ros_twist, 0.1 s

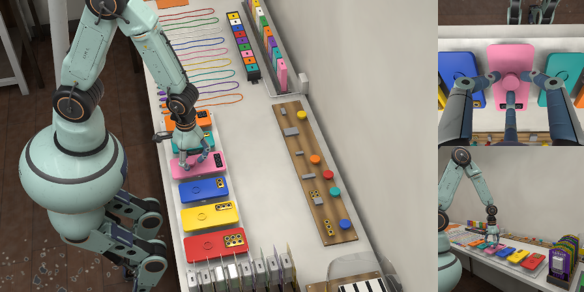R 261 -120 69, 0 0 -100, 49 87 0, 39, tips 0 -29 146, 24 13 146, -24 13 146. Base. Camera 210 -1424 1458, 8 69 -72, 98 -17 -6

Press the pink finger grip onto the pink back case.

twist: {linear: {x: 0.000, y: 0.000, z: 0.000}, angular: {x: 0.00, y: 0.00, z: 0.00}}
gripper: {position: 0.042}
thumb: {thumb_x: 0.000, thumb_y: 0.000, thumb_z: 0.000}
index: {index_x: 0.000, index_y: 0.000, index_z: 0.000}
middle: {middle_x: 0.000, middle_y: 0.000, middle_z: 0.000}
cmd_vel: {linear: {x: 0.000, y: 0.000}, angular: {z: 0.00}}
